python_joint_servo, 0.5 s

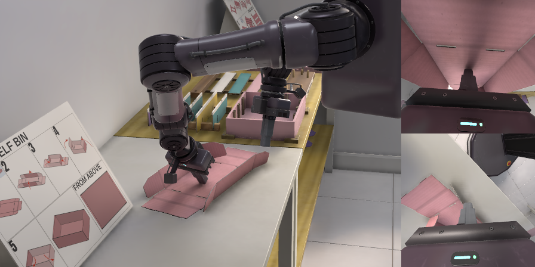R joints 82 59 -107 118 -54 -3 83, 378 -146 80, -1 34 -94, -88 45 17, 0. L joints 83 29 -125 87 -20 15 60, 482 13 17, 1 -59 -81, 100 -1 2, 0. Torso joints 751. Base. Camera -361 1352 750, 50 -79 -36, -85 -52 -4
right.servo_j([1.434, 1.034, -1.867, 2.059, -0.942, -0.049, 1.443])
right.gripper.move(0.000)
left.servo_j([1.455, 0.508, -2.183, 1.514, -0.348, 0.253, 1.052])
left.gripper.move(0.000)
torso.move(0.751)
base.move(0.000, 0.000, 0.000)

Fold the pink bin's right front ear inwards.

right.servo_j([1.369, 0.951, -1.890, 1.931, -0.955, 0.045, 1.386])
left.servo_j([1.440, 0.493, -2.187, 1.499, -0.350, 0.249, 1.056])
left.gripper.move(0.001)
